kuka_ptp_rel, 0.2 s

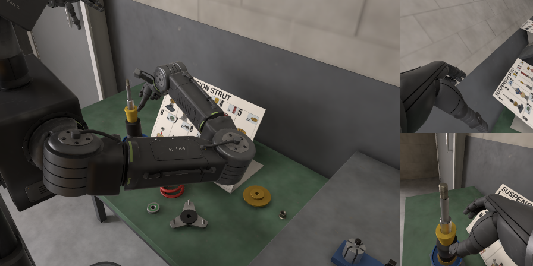R joints 74 24 -75 112 81 -54 45, 388 120 289, -41 36 -84, 63 77 2, 60, tips 13 3 105, 20 76 105, 5 76 106, -9 34 55, -18 33 50. L joints 124 107 -94 101 134 -65 -35, 401 451 461, 41 -43 -81, -71 41 -57, 81, tips 13 10 103, 18 -89 104, 3 -90 105, -11 -90 102, -24 -88 86. Torso joints 680. Base. Camera -37 -694 835, 51 63 -59, 78 -63 0

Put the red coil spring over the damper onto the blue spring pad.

R: PTP_REL {A1 1.90, A2 0.59, A3 1.58, A4 -1.02, A5 3.37, A6 -1.47, A7 -1.48}
L: PTP_REL {A1 -0.01, A2 0.08, A3 -0.08, A4 0.04, A5 0.03, A6 0.04, A7 -0.10}
